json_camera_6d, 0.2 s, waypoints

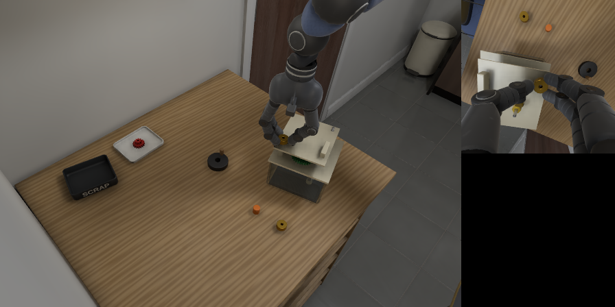R 132 -42 824, -4 67 74, -94 -27 19, 14, tips 0 -18 176, 15 19 178, -15 18 178. Base. Camera 754, 3 -67 -74
{"arm": {"position": [0.132, -0.042, 0.824], "rotation": [-0.325, 0.692, -0.644, -0.945, -0.266, 0.191], "gripper": 0.014, "thumb": [0.000, -0.018, 0.176], "index": [0.015, 0.019, 0.178], "middle": [-0.015, 0.018, 0.178]}, "base": [0.000, 0.000, 0.000]}

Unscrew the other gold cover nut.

{"arm": {"position": [0.133, -0.043, 0.824], "rotation": [-0.002, 0.740, -0.672, -0.999, -0.025, -0.024], "gripper": 0.000, "thumb": [0.000, -0.008, 0.172], "index": [0.015, 0.009, 0.174], "middle": [-0.015, 0.010, 0.175]}, "base": [0.000, 0.000, 0.000]}
